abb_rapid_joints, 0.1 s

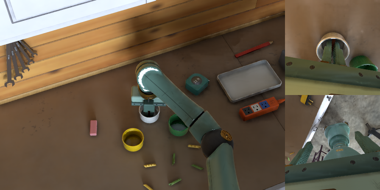R joints 133 12 -92 92 -95 114 -137, 412 2 253, 0 0 -100, 0 -100 0, 110. L joints 79 15 67 65 72 133 81, 475 607 18, 0 0 -100, 36 -93 0, 7. Torso joints 281. Camera -319 270 1362, 52 24 -82, 40 -92 -1
T_ROB_R: MoveAbsJ [133.1,11.8,-92.3,92.4,-94.7,114.1,-136.8], vmax, fine, tool0;
T_ROB_R: g_MoveTo 110.0;
T_ROB_L: MoveAbsJ [79.1,14.9,67.1,65.0,72.5,132.8,81.0], vmax, fine, tool0;
T_ROB_L: g_MoveTo 7.0;
Set_torso [280.9];

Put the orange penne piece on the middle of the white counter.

T_ROB_L: MoveAbsJ [79.9,14.8,67.1,65.3,71.2,133.5,80.1], vmax, fine, tool0;
T_ROB_L: g_MoveTo 6.7;
